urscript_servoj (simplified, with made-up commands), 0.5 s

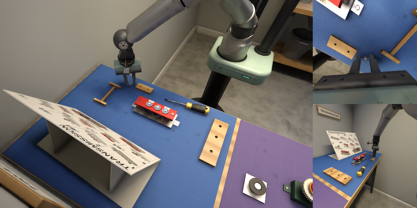R joints 23 48 -27 86 25 55 85, 484 -375 887, -2 4 -100, 61 -79 -5, 24. Torso joints 523. Camera 977 -17 1496, -56 -25 -79, -45 89 5
servoj([0.4011, 0.8343, -0.4679, 1.5031, 0.4385, 0.9553, 1.4760])
rq_move(199)
set_torso([0.523])

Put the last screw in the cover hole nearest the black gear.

servoj([0.4055, 0.8582, -0.4611, 1.4970, 0.4481, 0.9420, 1.4773])
rq_move(255)
